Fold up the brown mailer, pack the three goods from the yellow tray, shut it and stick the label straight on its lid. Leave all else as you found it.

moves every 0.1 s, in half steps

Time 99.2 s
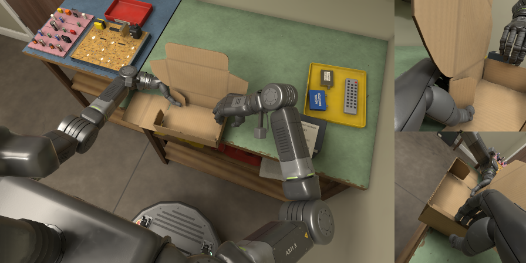C565 R512688343490599504406489532026t515526624i521567626m504566624r487568622l472568609e551661264 L474704378564549441423544453041t518480624i521425625m504425625r488424621l472422609e398671330

R500534500m500501501 Lt478519497
R500542500i501501500l500501500 Lt478519497
R503544499
Rm499504503 Lt479519497
hold
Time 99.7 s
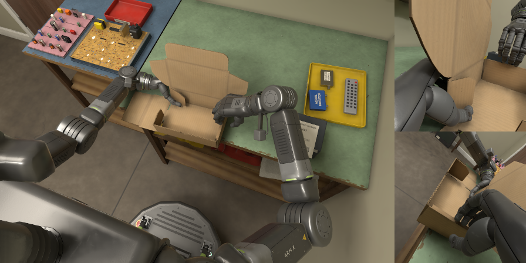C565 R511689344488599506406486532024t515526624i521565624m505564623r487568622l472570609e551662263 L474703378564549441423544454040t516480624i521425625m504425625r488424621l472422609e398671330

Ri501504502m499505504 Lt479519497
Rm499506504 Lt479518497
Rm499507505
Ri501505503
Rm499508506 Lt480517497
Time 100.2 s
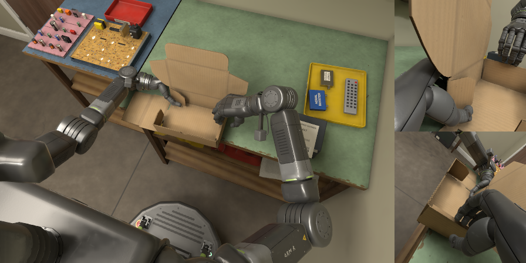C565 R511689344488599506406486532024t515526624i521566624m504565623r487568622l472570609e551662263 L474704378564549441423544454040t516479623i521425625m504425625r488424621l472422609e398671330

hold
Ri501505502m498508506
Lt481516497
Ri501505501m498508505
Rm498509506 Lt481515497
Lt482514497
Ri501505501 Lt484513498
Rm498510506 Lt486512498
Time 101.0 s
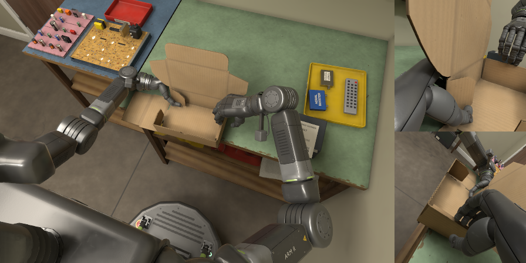C565 R511689343487599507406486532026t515526624i521567626m504566624r487568622l472570609e551662263 L474704377563549441423543454040t516480621i521425625m504425625r488424621l472422609e398671330

Lt486511499
Ri501505500m498511506 Lt488511499
Ri500499499 Lt488511499
Ri499496499m498512507 Lt489512500
R504542499m499513507 Lt487517500i500496500m500497500r500496500l500497500
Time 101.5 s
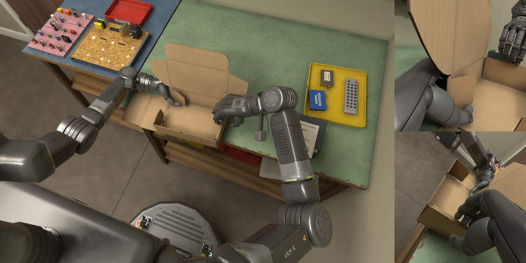C565 R511689344488599507406486532027t515526624i522570626m504565623r487568622l472570609e551662263 L474704377563550441423543454039t518478620i521425625m504425625r488424621l472422609e398671330

Rm499514507 L499508504t487524500i500489500m500489500r500489500l500489500
L500498506t487530499i500484500m500484500r500485500l501488500
Ri500498499 L498490506t488535498i500484500m500482500r500482500l501488498
L496488505t489535496i500486501m501482500r500482500l500489496
L483492507499490502500t491533493i500486499m501485500r500485500l500490495
